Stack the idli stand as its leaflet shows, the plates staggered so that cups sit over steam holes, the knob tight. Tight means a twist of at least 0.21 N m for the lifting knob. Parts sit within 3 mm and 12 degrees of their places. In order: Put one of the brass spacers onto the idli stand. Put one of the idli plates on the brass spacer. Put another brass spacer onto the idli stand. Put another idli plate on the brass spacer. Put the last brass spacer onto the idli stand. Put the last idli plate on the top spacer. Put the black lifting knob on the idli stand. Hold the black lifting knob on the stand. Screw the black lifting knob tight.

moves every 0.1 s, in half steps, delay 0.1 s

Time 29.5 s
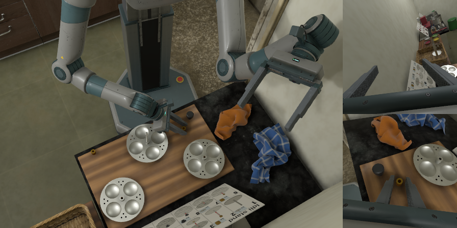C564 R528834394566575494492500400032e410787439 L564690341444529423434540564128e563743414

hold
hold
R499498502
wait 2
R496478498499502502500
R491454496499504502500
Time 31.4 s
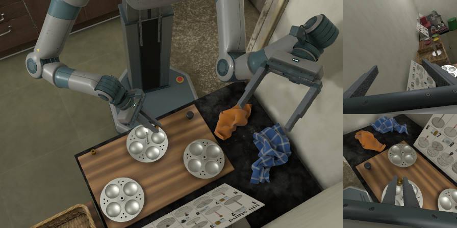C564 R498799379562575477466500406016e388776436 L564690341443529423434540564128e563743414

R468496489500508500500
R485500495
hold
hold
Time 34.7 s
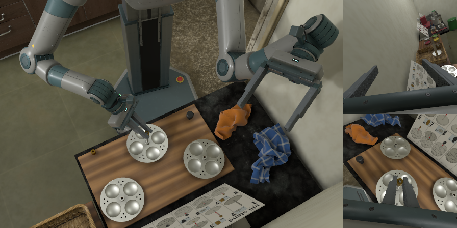C564 R491806375559577475460500408016e384775439 L564690341444529423434540564128e563743414

R501584503
R501578503
R501564503
R501538503
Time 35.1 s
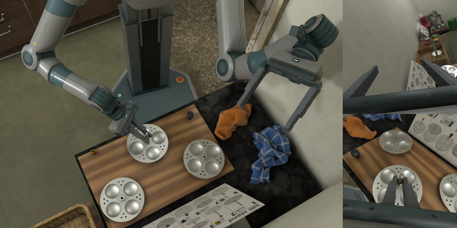C564 R491820375560576474460500408016e384777446 L564690341444529423434540564128e563743414

R501518503
hold
hold
hold
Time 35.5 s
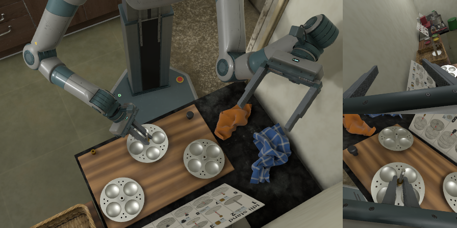C564 R491822375560576474460500408016e384777447 L564690341444529423434540564128e563743414

R501498503500500500516
hold
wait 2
R496498503
R477490511
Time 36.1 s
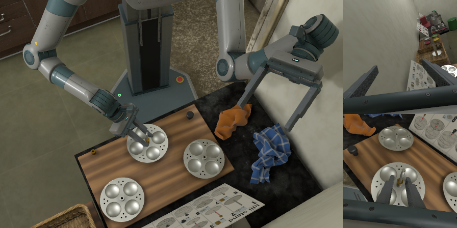C564 R491822375560576474460500408032e384777447 L564690341444529423434540564128e563743414

R454482517
R429470514498504499500
R415462501498508499500
R418460467498512499500
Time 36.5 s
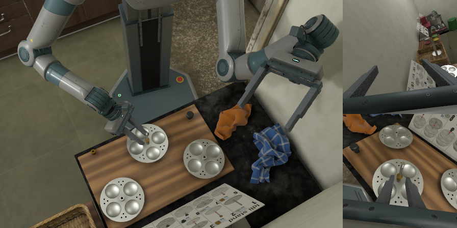C564 R483820377560575473459500409032e376772450 L564690341443529423434540564128e563743414

R434464434498514499504
R456472398499516497500
R471478377499516497500
R482486364499516497500
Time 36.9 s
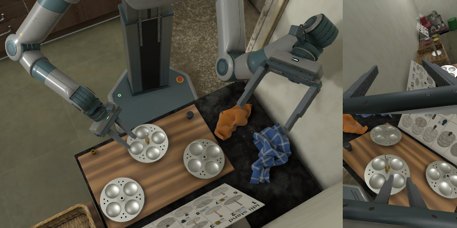C564 R473815366558575468452500412036e372768445 L564690341444529423434540564128e563743414

R487492360498516499500
R487498360498518499500
R484502361496518498500
R479510365496518498500
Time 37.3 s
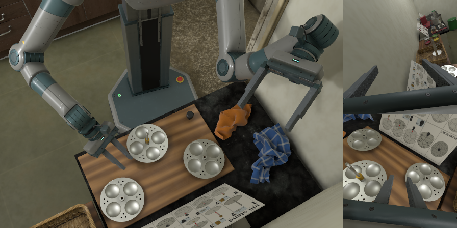C564 R471814346557574464446500416036e377768436 L564690341444529423434540564128e563743414

R477516375496516498500
R476524399498514499500
R481526426498512499500
R487520458
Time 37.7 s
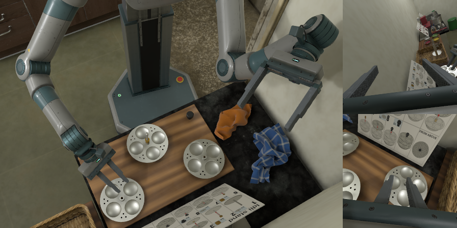C564 R467816326554573458439500421036e385769426 L564690341444529423434540564128e563743414

hold
hold
hold
hold
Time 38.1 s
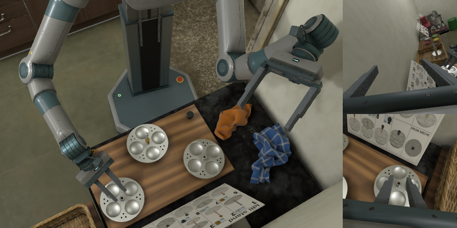C564 R465819320553573456436500423036e387770424 L564690341444529423434540564128e563743414

hold
R507522499
R511542496
R514560494
R512558493
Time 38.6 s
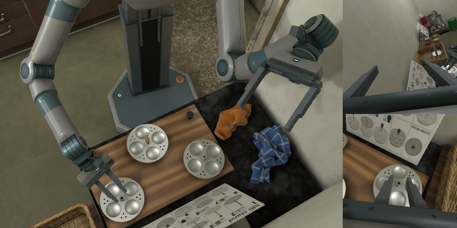C564 R466822320553573456436500423036e389770424 L564690341444529423434540564128e563743414

R509544495
R505526498
hold
hold
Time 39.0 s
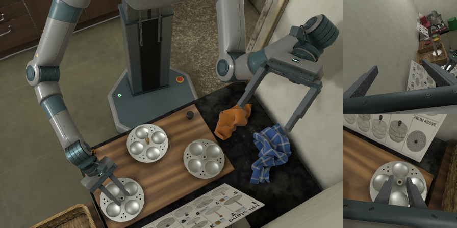C564 R468830318553573456436500423036e393773423 L564690341444529423434540564128e563743414

hold
R501498503499500502464
hold
R501496503
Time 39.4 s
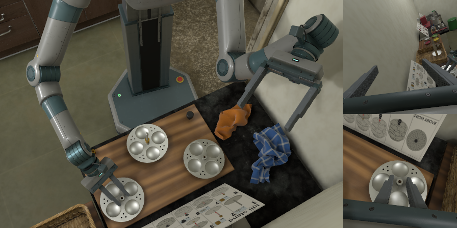C564 R468831318553573456436500423018e393773423 L564690341444529423434540564128e563743414

hold
hold
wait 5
R502468505500498500500e499498497
R505440512500496500500
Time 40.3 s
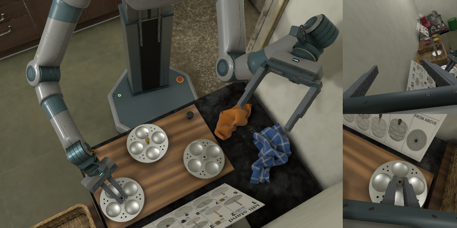C564 R468830318553573456436499423017e393773423 L564690341444529423434540564128e563743414

R512408530500492500500
R522390551500486500500
R530384575500484500500
R539390593501480498500
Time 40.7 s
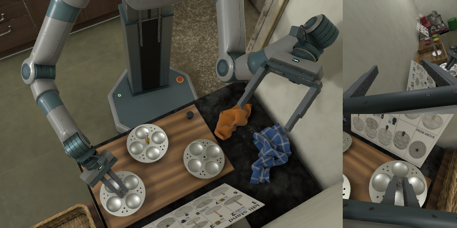C564 R470815324555573459441499420017e387769424 L564690341443529423434540564128e563743414

R545402607501480498500
R548412615501480498500
R553424624501480498500
R554432629500480500500
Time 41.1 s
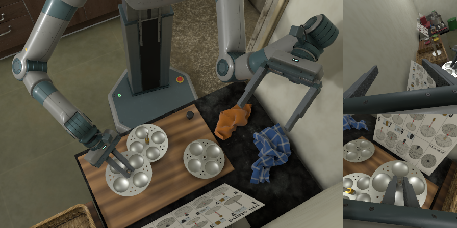C564 R477800341559573465449499414017e380766427 L564690341443529423434540564128e563743414

R556442635500478500500
R557452637500478500500
R556468635503480499500
R552486626503482499500
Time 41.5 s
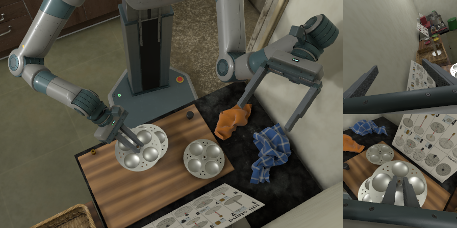C564 R485792362562573471459499409017e378766430 L564690341443529423434540564128e563743414

R541510598501484498500
R527526567
R515526537500492500500
hold
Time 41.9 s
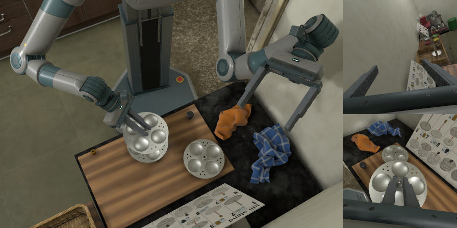C564 R490795375564573476465500406017e378769435 L564690341444529423434540564128e563743414

hold
hold
hold
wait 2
R501500503
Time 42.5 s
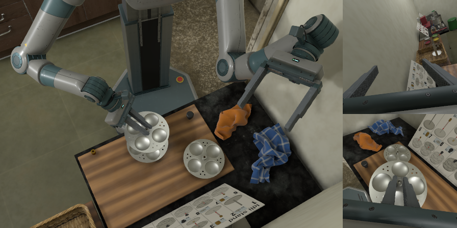C564 R491796375564573477466500406017e378769435 L564690341444529423434540564128e563743414

R501504503
R501508503
R501512503501500503500
R501512503
R503512504502500505500
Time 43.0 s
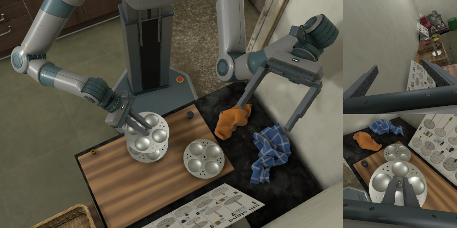C564 R491797375564573477466500406017e379769436 L564690341444529423434540564128e563743414

R504512502502500505500
R504512502501500507500
R504512502502500505500
R504512502
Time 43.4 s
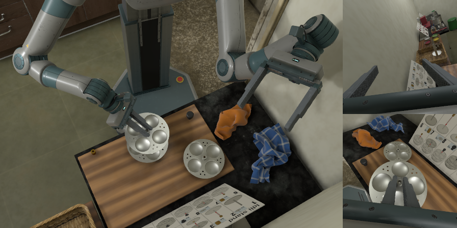C564 R491800375562575477466500406017e380770435 L564690341444529423434540564128e563743414

R504516502
R504516500
R502512501
R501510503497500496500
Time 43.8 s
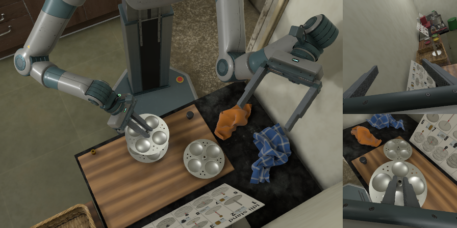C564 R491802375561576478466500406017e381771435 L564690341444529423434540564128e563743414

R500508504
hold
R501502503499500497500
hold
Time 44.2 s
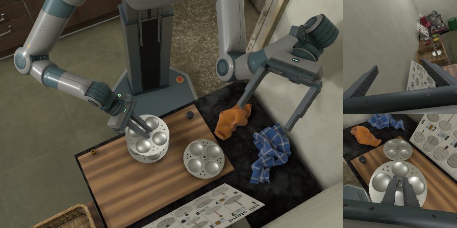C564 R491804375562575477466500406017e380771437 L564690341444529423434540564128e563743414

hold
hold
hold
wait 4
R501516503499500497500
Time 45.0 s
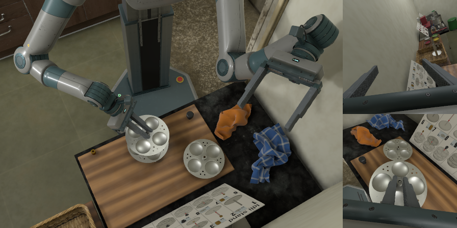C564 R491804375563575477466500406017e380771437 L564690341444529423434540564128e563743414

R501534503498500495500
R500552504
R501560503
R501554503
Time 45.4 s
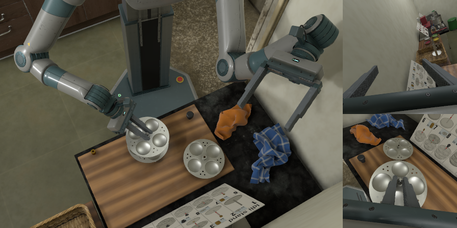C564 R491810375564573477466500406017e380772440 L564690341444529423434540564128e563743414

R501544503
R501526503
hold
hold
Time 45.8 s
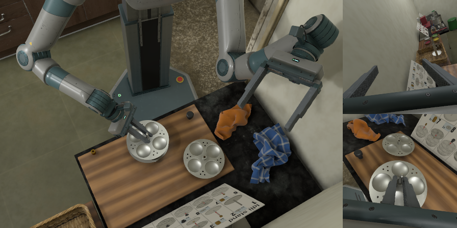C564 R491817375564573477466500406017e381774443 L564690341444529423434540564128e563743414

hold
R501500503500500500519
hold
hold
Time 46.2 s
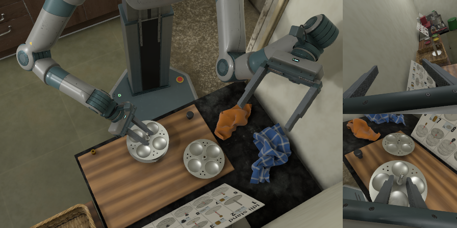C564 R491817375564573477466500406036e381774443 L564690341444529423434540564128e563743414

hold
R498496504
R482488505
R460480505500502500500
R428480500499508502500
R403482497499514502500
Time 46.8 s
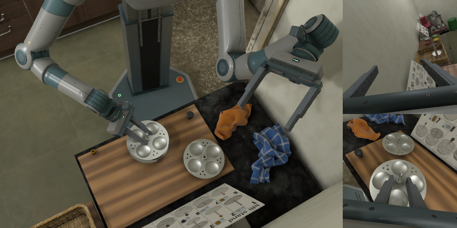C564 R488816376564573477466500406036e376770444 L564690341443529423434540564128e563743414

R384490492501518503500
R374496489501522503496
R371502486501522503500
R372508484501524503500
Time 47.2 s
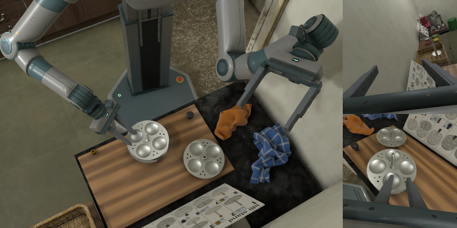C564 R469814374561574471456500410032e363760451 L564690341443529423434540564128e563743414

R373510482501524503500
R373514482501524503500
R378520480501524503500
R387526480501522503500
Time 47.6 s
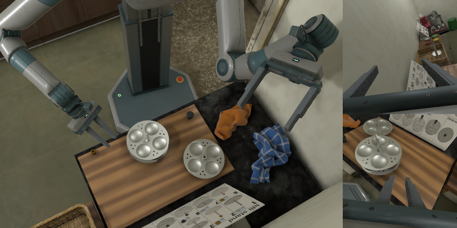C564 R449816371556575464445501416032e354750458 L564690341443529423434540564128e563743414

R412530484501518503500
R437532487499514502500
R466524492
hold
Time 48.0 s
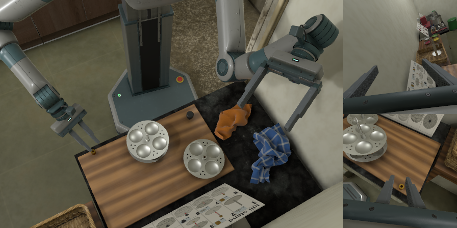C564 R435821368552575459437501422032e351747461 L564690341444529423434540564128e564743414

R496502500499502502500
hold
hold
R501498503
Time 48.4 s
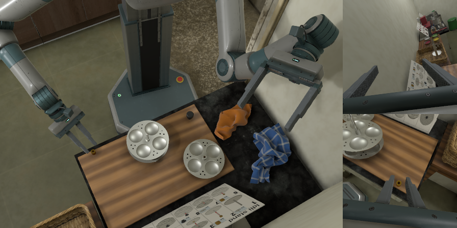C564 R434823367551575458436500423032e351747461 L564690341444529423434540564128e563743414

R504510502
R507532499
R511550496
R512560495
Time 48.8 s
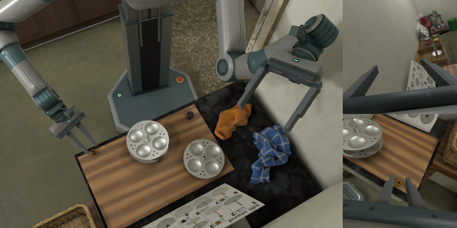C564 R434825367550575458436500423032e352749461 L564690341444529423434540564128e563743414

R510550494
R507534499
R504516500
R501506503
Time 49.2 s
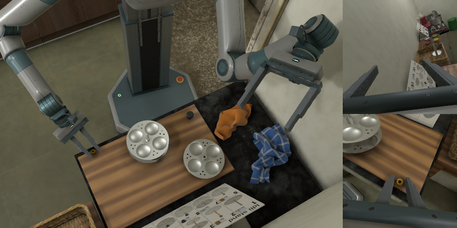C564 R435834366551575458436500423032e356754461 L564690341444529423434540564128e563743414

hold
hold
R501498503500500500468
hold
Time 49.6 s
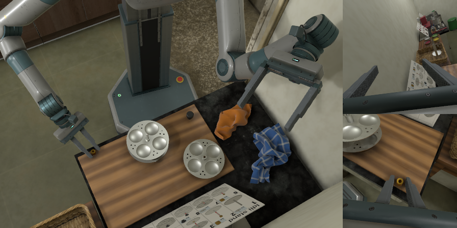C564 R435834366551575458436500423017e357755461 L564690341444529423434540564128e563743414

hold
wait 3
R513476504500498500500
R530452506500496500500
R559428511500492500500
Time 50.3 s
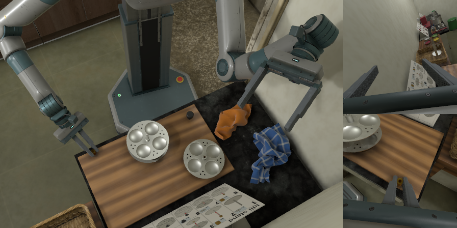C564 R436833366551575458437500423016e356754461 L564690341444529423434540564128e563743414

R586414516500488500500
R606410521500484500500
R615410521500482500500
R619414521500480500500
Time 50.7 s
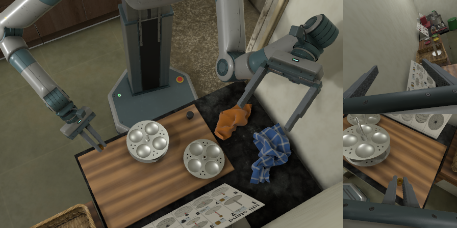C564 R449820368553576462442500419016e359757457 L564690341444529423434540564128e563743414

R621416522500480500500
R624420523500480500500
R626422524500482500500
R626428524500482500500
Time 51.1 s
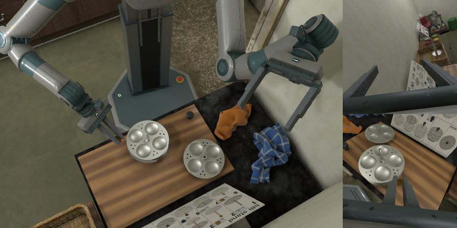C564 R468807371556576467450500413016e367764447 L564690341444529423434540564128e563743414

R622436524501482498500
R602458519501486498500
R580478515501488498500
R548492510
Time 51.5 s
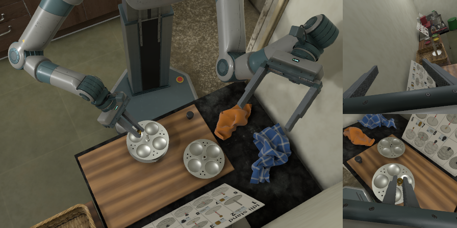C564 R487798374559576473458500409016e379770437 L564690341444529423434540564128e563743414

R523496507498496499500
R509498504
hold
hold
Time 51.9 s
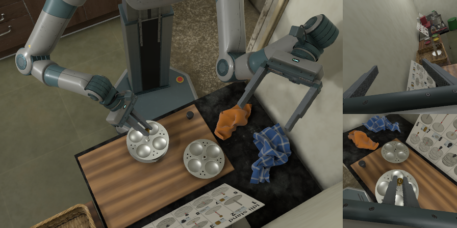C564 R491798375560575474460500408016e381772436 L564690341444529423434540564128e563743414

hold
R501500503
R501504503501500503500
R501508503502500505500
R501510503504500506500
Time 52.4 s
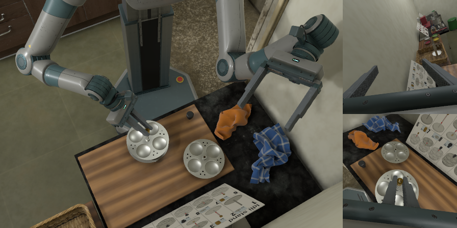C564 R491798375560575474460500408016e382772436 L564690341444529423434540564128e563743414

R502512501504500506500
R504514502504500506500
R504514502502500505500
R504512502
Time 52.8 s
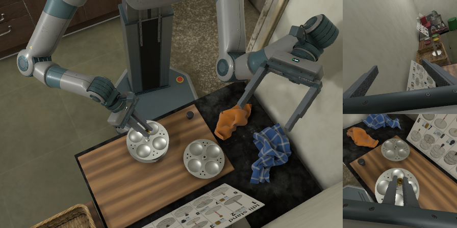C564 R491801375558578475460500408016e383772435 L564690341444529423434540564128e563743414

R504510502
R504512502
R504512502498500499500
R504512502497500496500
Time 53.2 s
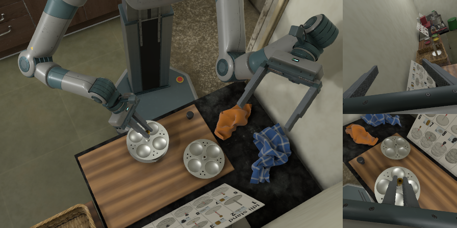C564 R491803375556579476460500408016e384773435 L564690341444529423434540564128e563743414

R501510503498500495500
hold
hold
R501500503498500499500
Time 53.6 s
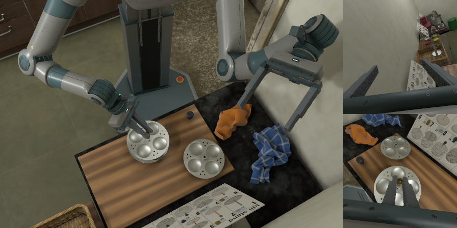C564 R491805375558577475460500408016e383773437 L564690341444529423434540564128e563743414

hold
hold
R501516503499500497500
R501534503498500495500
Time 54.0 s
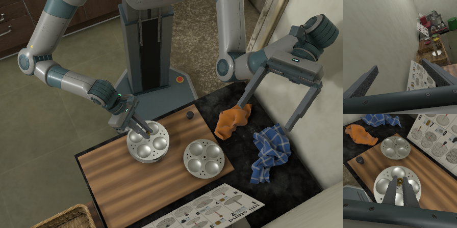C564 R491805375558577475460500408016e383773438 L564690341444529423434540564128e563743414

R501546503
R501544503
R501530503
R501516503
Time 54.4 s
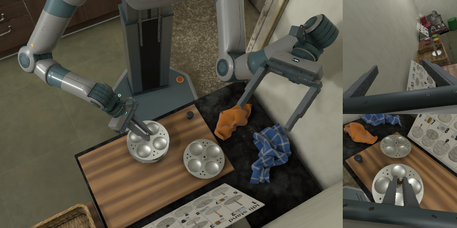C564 R491812375560576474461500408016e382774441 L564690341444529423434540564128e563743414

hold
hold
R501500503500500500516
hold
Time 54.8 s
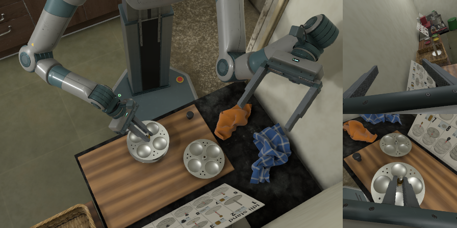C564 R491813375560575474460500408016e382775442 L564690341444529423434540564128e563743414

hold
hold
R501494503
R495474506
R489448508
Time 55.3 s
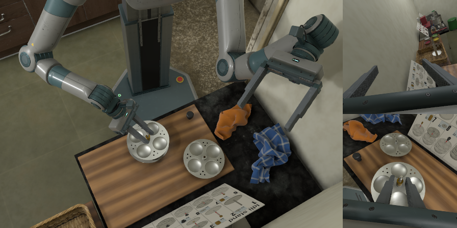C564 R491813375560576474460501408032e382774442 L564690341444529423434540564128e563743414

R491418509498496499500
R500402509498494499500
R523410503498492499500
R552432494500490500504
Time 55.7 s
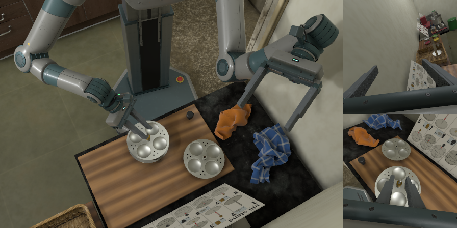C564 R490801376561575475462500407032e380772439 L564690341444529423434540564128e563743414

R584466483500490500500
R610494476501488498500
R621518471499488497500
R627532469499488497500
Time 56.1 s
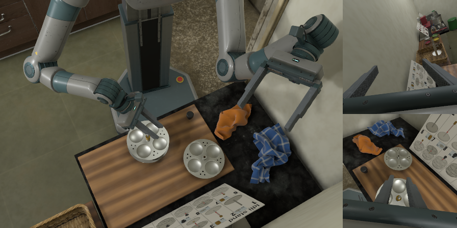C564 R505796372563575479468500405036e394775427 L564690341444529423434540564128e563743414

R624544470499488497500
R624552470498488499500
R621558471498488499500
R620562470498488499500
